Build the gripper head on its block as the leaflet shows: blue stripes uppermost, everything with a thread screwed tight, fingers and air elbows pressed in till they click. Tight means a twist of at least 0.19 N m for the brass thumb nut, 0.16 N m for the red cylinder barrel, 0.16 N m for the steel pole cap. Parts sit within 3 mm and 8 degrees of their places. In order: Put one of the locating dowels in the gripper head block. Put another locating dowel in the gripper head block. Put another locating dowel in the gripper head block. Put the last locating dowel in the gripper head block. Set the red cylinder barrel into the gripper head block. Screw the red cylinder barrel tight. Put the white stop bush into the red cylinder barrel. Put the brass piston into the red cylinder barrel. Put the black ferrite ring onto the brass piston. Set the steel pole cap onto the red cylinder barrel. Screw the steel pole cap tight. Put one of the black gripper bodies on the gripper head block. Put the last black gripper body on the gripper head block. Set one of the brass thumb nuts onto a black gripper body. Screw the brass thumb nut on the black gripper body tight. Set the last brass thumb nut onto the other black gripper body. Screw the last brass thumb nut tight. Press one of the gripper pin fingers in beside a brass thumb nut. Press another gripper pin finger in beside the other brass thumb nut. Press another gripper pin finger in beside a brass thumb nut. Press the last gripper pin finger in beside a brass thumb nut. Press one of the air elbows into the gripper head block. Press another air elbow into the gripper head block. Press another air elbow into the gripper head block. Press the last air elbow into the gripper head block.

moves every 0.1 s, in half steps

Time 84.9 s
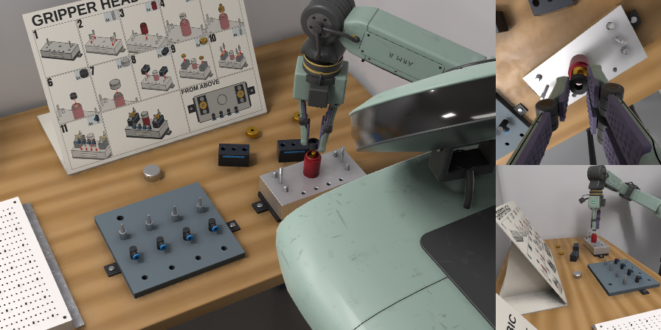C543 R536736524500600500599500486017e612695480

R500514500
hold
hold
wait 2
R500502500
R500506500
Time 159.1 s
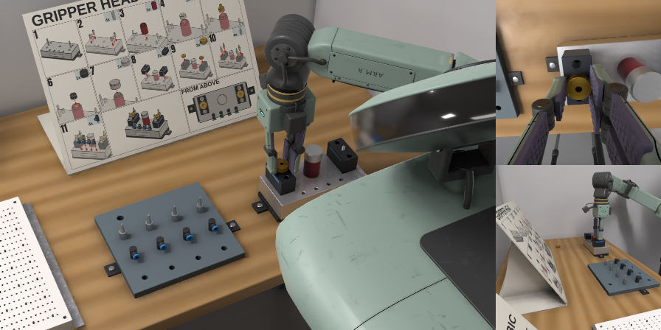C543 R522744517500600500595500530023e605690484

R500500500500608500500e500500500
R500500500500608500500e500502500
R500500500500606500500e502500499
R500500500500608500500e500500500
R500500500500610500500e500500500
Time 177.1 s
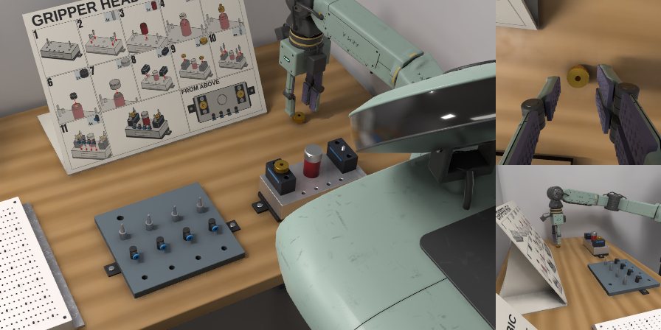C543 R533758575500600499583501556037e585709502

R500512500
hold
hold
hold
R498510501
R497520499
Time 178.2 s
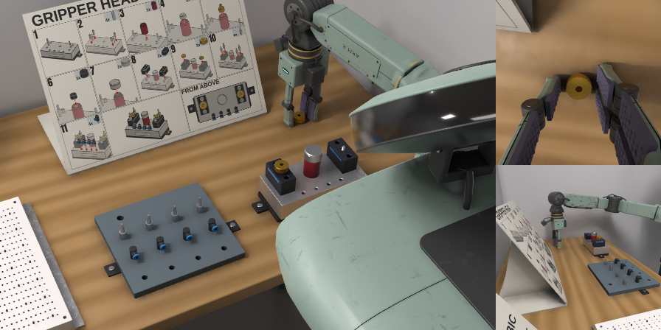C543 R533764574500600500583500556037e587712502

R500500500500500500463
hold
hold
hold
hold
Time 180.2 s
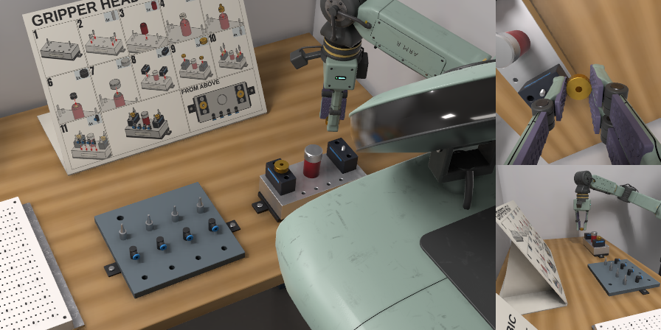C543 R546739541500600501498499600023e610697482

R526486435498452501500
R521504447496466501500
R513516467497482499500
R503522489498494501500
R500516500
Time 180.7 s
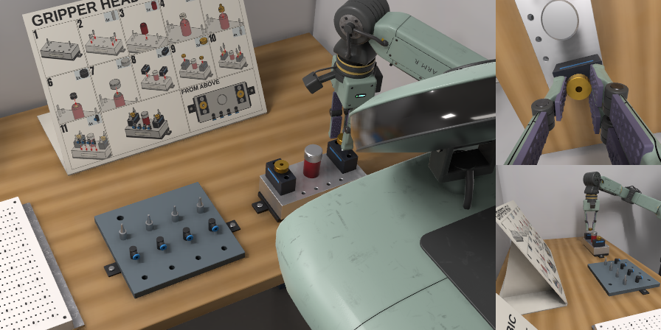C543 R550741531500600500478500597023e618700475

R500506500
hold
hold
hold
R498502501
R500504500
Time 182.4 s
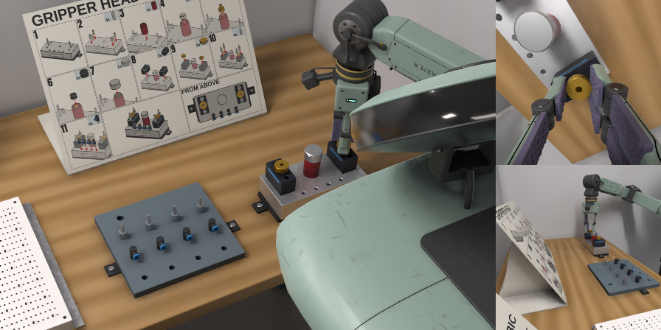C543 R550743531500600500520500598023e618698474

R498502501500608500500
R498502501500610500500
R498502501500610500500
R498502501500610500500e498488494
R498502501500608500500e499496498
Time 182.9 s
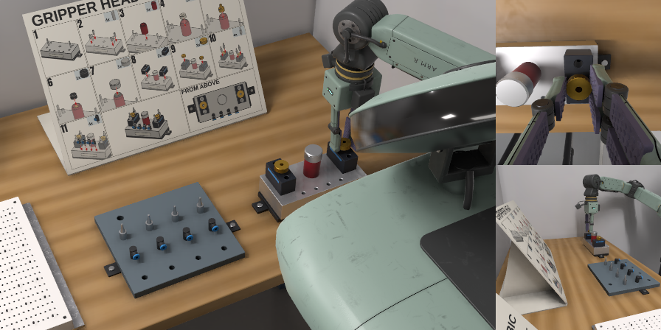C543 R550744532500600500594500534023e617691472

R498502501500610500500e500500500
R498502501500608500500e500500500
R498502501500610500500e498496501
R498502501500608500500e501502502
R498502501500610500500e501502502
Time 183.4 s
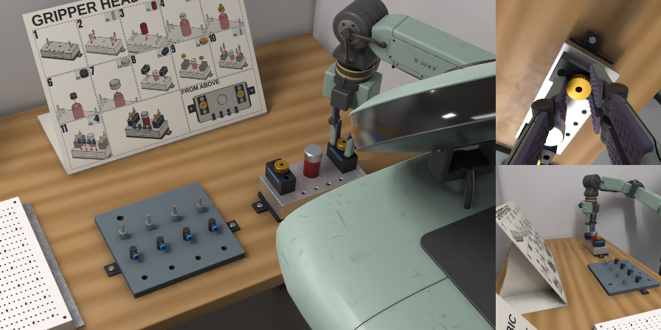C543 R550744532500600500579500438023e617690471

R498502501500610500500e501508504
R498502501500610500500
R498502501500610500500e501504502
R498502501500608500500
R498502501501600502500e496486495
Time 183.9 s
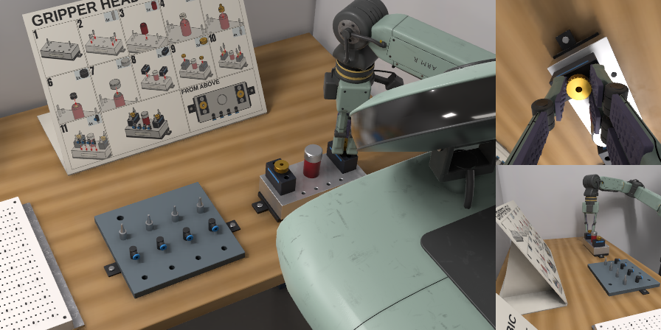C543 R550744532500600500489500401023e617689471

R498502501501564502500
R499502503500522500500
R497502503500504500500
hold
R500500500500500500500
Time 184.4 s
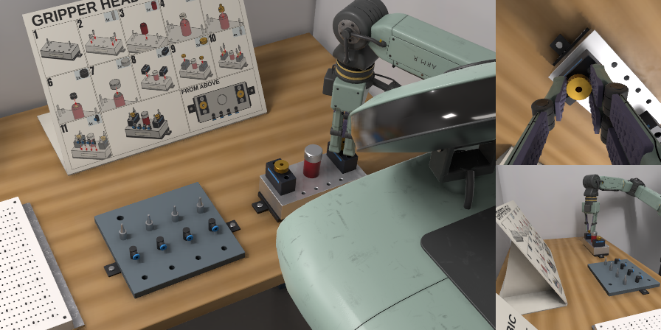C543 R550744532500600500470500405023e616688471

hold
hold
hold
R500500500500498500510
hold
R500500500500500500500
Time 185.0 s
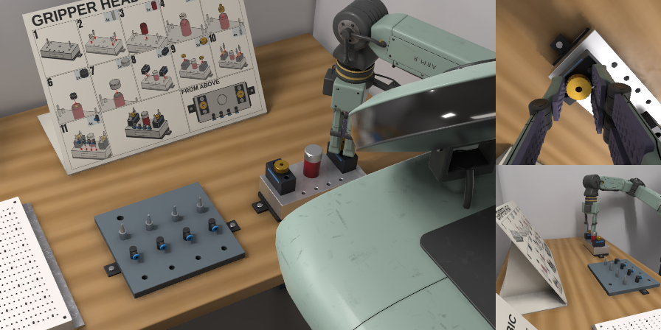C543 R550744532500600500470500405030e616688471

hold
R500500500500498500500
R498500501501464502500
R496500501501420502500
R496500501500398500500
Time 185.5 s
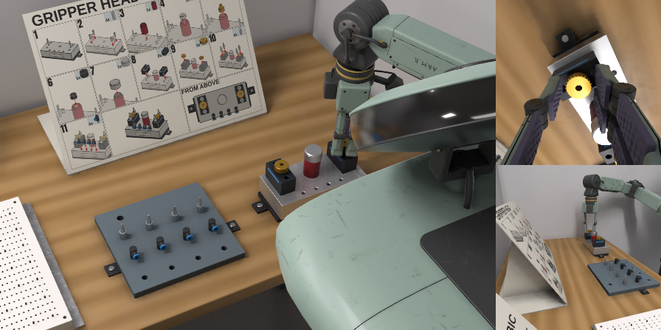C543 R550744532500600500508500400033e617690471

R498502501500392500500
R500500500500394500500
R500500500500394500500e504538513
R500500500500390500500
R500502500502392499500e501506502
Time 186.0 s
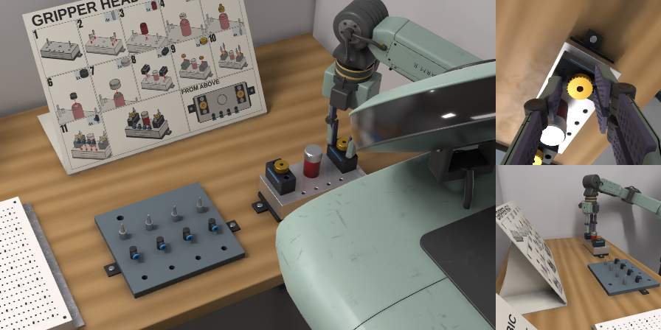C543 R550744532500600500589500454033e618700475

R499500498502394499500
R499498498500392500500e500500500
R500500500500392500500e499494498
R500500500500392500500
R499500498500394500500e499494498
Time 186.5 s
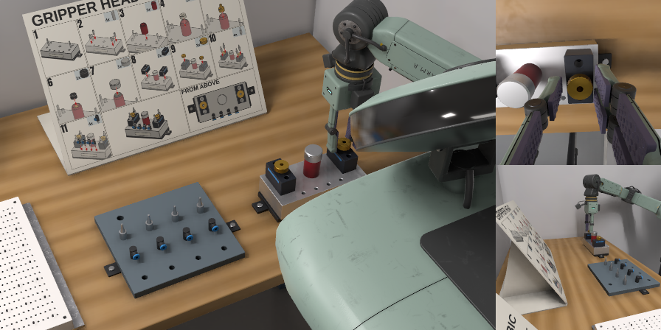C543 R550744531500600500586500550033e618700475

R500500500500392500500e499494498
R502500499500392500500
R500500500500392500500e501498497
R500500500500392500500
R502498499500392500500e500500500
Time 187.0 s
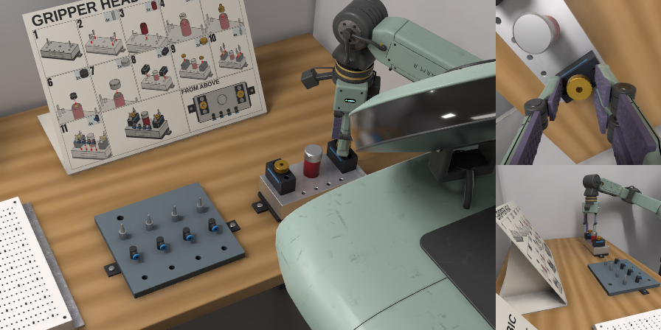C543 R550743531500600500504500600033e618700475

R500500500500392500500e501492496
R500500500500394500500
R500500500500390500500e501498497
R501500502500392500500e501496497
R501500502500394500500
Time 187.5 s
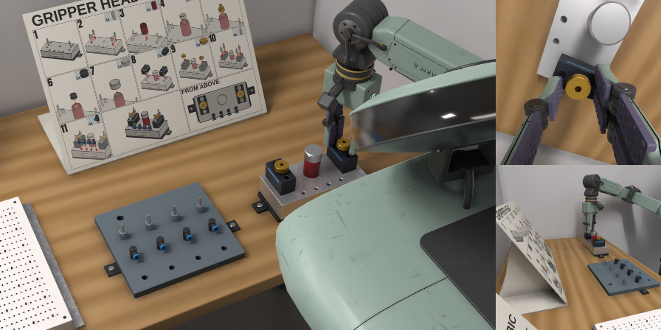C543 R550743531500600500417500556033e618699475

R500500500500394500500e501496497
R500500500500394500500
R500498500500394500500e500500500
R499500503500392500500e499494498
R501500502500396500500
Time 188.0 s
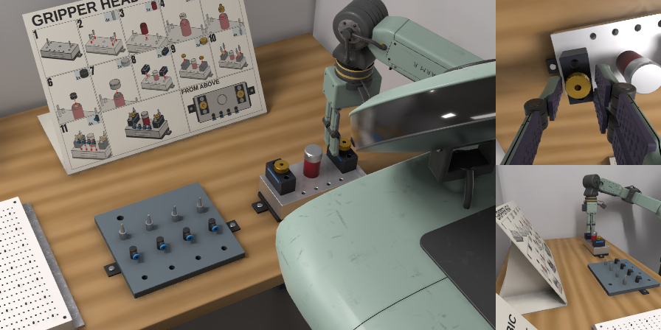C543 R550743532500600500408500461033e618699475

R500500500500428500500
R500502500500470500500
hold
R500500500500500500467
hold
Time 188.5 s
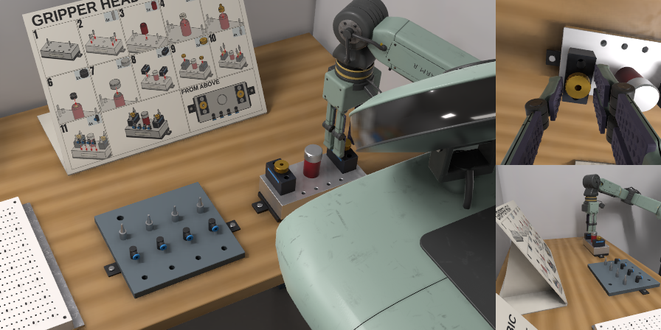C543 R550743532500600500419500441029e618702476

hold
hold
hold
hold
R500500500500502500500
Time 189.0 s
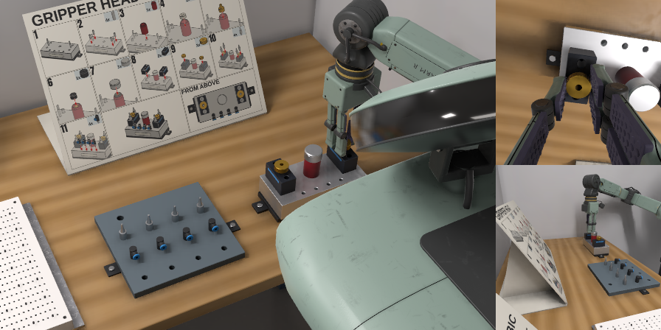C543 R550743532500600500419500442023e618702476

R499500498500536500500e500484494
R499500498500580500500
R499500498500604500500
R499500498500610500500
R499500498500610500500e495460485
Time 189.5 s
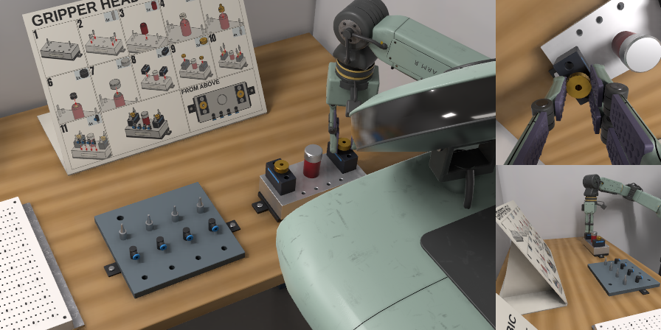C543 R550744532500600500401500517023e618695473

R499500498500608500500
R497500499500608500500e496484495
R497500497500608500500e499496498
R497500499501608502500e499496498
R496500499501610502500e500500500
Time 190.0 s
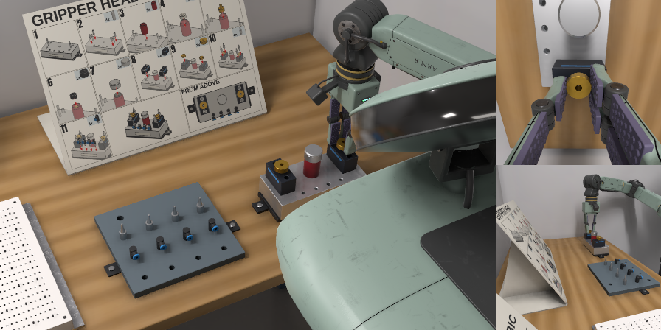C543 R550744532500600500463500593023e617690471

R496500499499608503500e501504502
R496500499501608502500e499506504
R496500499500610500500
R496500501500610500500e501504502
R496500501501608502500e501504502
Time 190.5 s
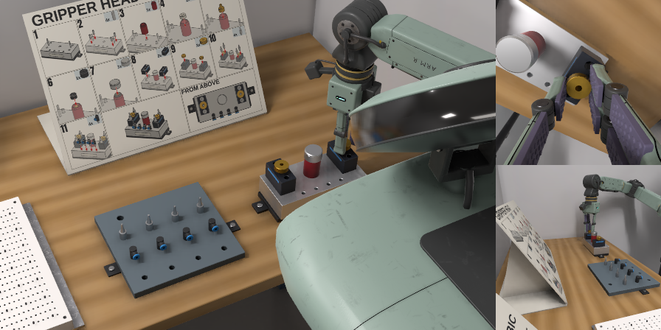C543 R550744531501600500559500581023e617690471

R496500501501610502500e501510504
R496500501501610502500
R496500501501608502500e501504502
R496500501500608500500e499504504
R497500503500608500500e499500503
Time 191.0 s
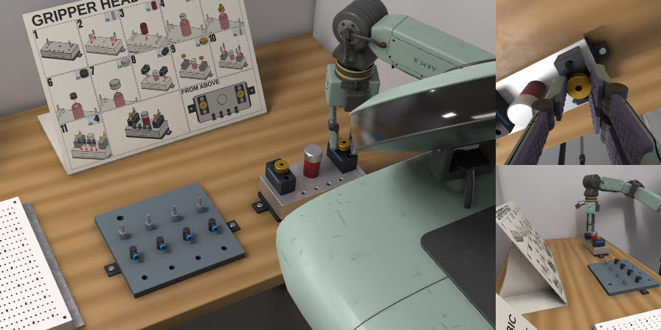C543 R550744531500600499600500492023e617690472

R497500503500610500500e501502502
R497500503502608499500e499494498
R499500503502608499500e500502500
R499500503500606500500e500500500
R499500503500608500500e501508504
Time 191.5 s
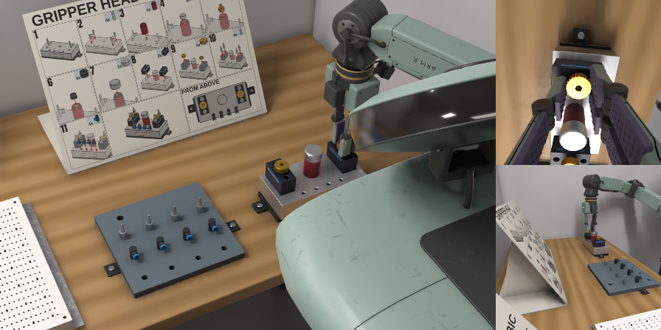C543 R550744532500600500545500411023e617690472

R499500503500608500500
R499500503500608500500e495478491
R499500503502608499500e499492496
R499500503500572500500e503510503
R498500501501528502500
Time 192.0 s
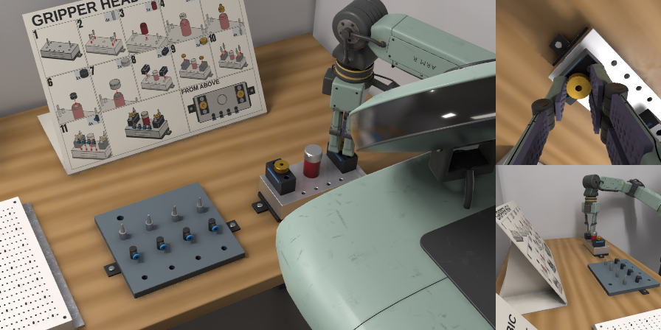C543 R550744532500600500465500406023e616689471

hold
hold
R499500503500500500510
hold
hold
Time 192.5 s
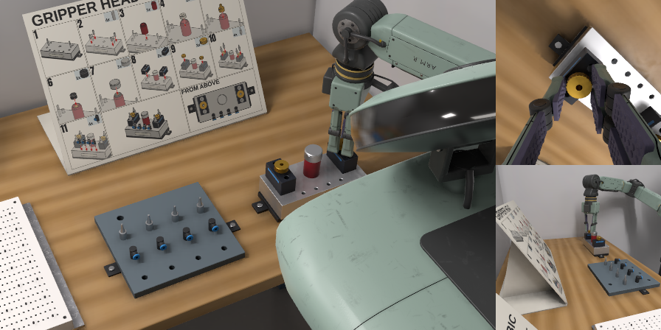C543 R550744532500600500464500407030e616689471

R500500500
R500500500500496500500
R500500500500462500500
R500500500500420500500
R500500500500398500500e508540512
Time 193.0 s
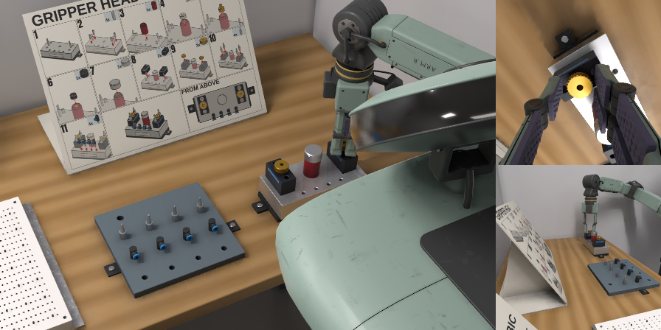C543 R550744532500600500503500400033e617692472

R499500498500394500500
R499500498500392500500
R499500498500392500500
R500502500500392500500e501504502
R498502501500392500500
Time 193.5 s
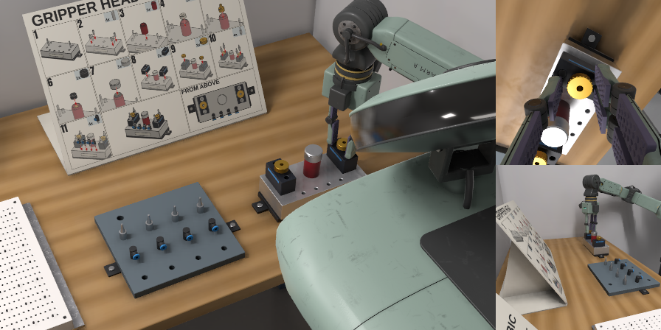C543 R550744532500600500586500449033e618699475

R500500500502390499500e499502503
R500500500500390500500e501496497
R500498500500392500500
R499500498500390500500e501498497
R499502498500392500500e501494496
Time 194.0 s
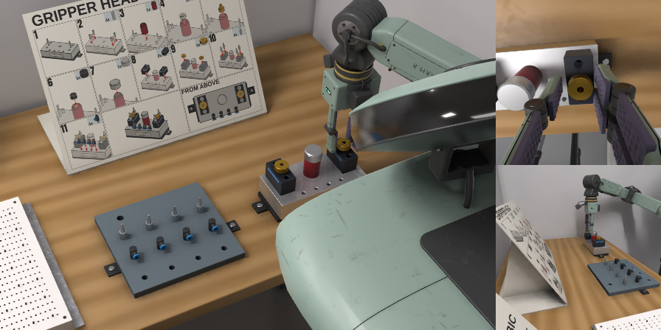C543 R550744532500600500588500547033e618700475

R502500499500392500500
R500498500500390500500e501498497
R500500500500392500500
R502500499500392500500e500500500
R500500500500390500500e501496497
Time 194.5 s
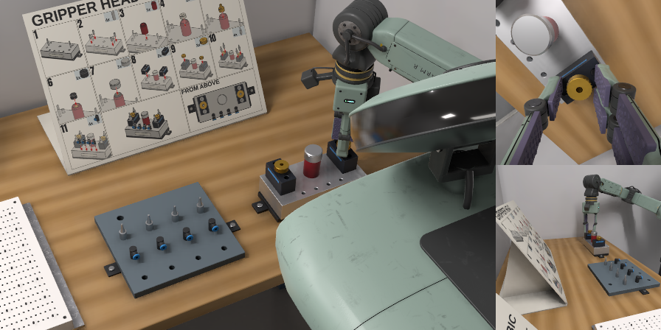C543 R550744531500600500506500600033e618700475

R500500500500390500500
R500500500500392500500e500500500
R501500502500390500500e499494498
R503500501500392500500
R500500500500392500500e499494498
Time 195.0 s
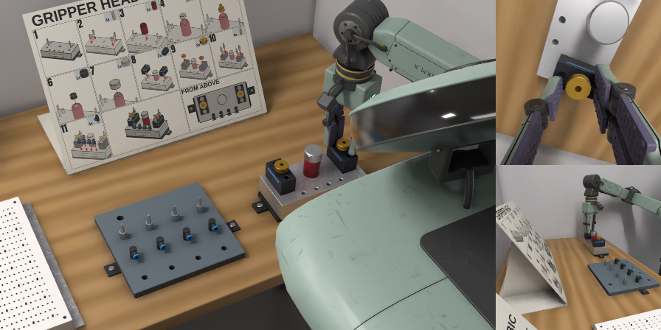C543 R550744532500600500418500558033e618701475

R501502502500390500500
R500500500500390500500e500498500
R500500500500390500500e499494498
R500500500500390500500
R500500500500396500500
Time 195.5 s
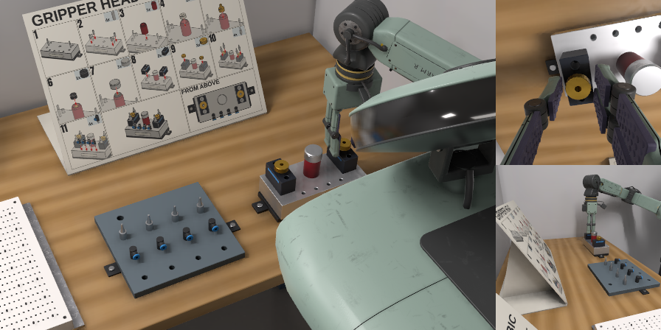C543 R550744532500600500408500461033e618701475

R499500503500426500500
R501500502500470500500
hold
R500500500500500500467
hold
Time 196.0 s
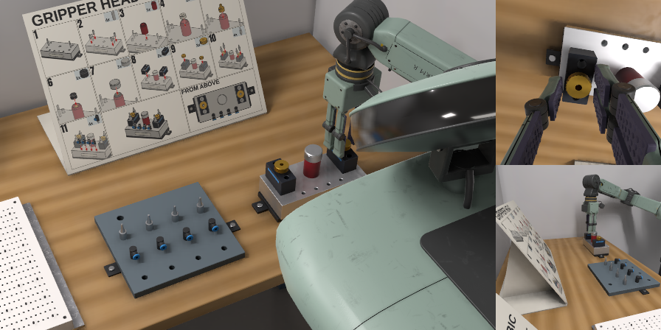C543 R550744532500600500420500440030e618704476

hold
hold
hold
hold
R499500498500504500500
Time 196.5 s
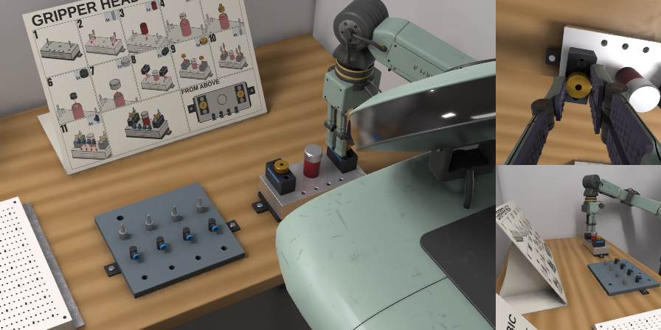C543 R550744532500600500419500441023e618704476

R501500497500538500500e501482491
R501500497500580500500
R501500497500604500500
R499500498500610500500
R499500498499608498500
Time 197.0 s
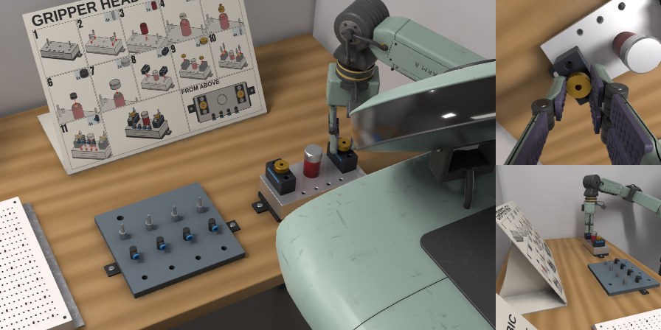C543 R550744532500600500401500515023e618697474

R499500496498610501500
R499500496498610501500
R497500497500608500500e496482495
R497500497500610500500
R495500497498610501500e497492499
